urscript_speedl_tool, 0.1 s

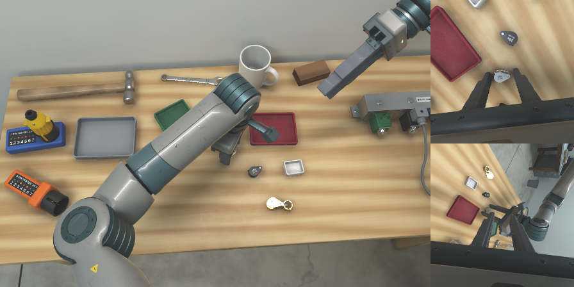R 230 614 381, -67 59 -45, -49 -81 -33, 36. L 42 828 337, 0 100 0, -42 0 -91, 52. Camera 840, 1 92 39, 100 -1 0

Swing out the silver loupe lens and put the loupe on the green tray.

speedl(in_tool([0.000, 0.000, 0.000, 0.00, 0.00, 0.00]), a=5) # right
rq_move(183) # right
speedl(in_tool([0.004, -0.001, 0.002, 0.03, 0.09, 0.00]), a=5) # left
rq_move(201) # left
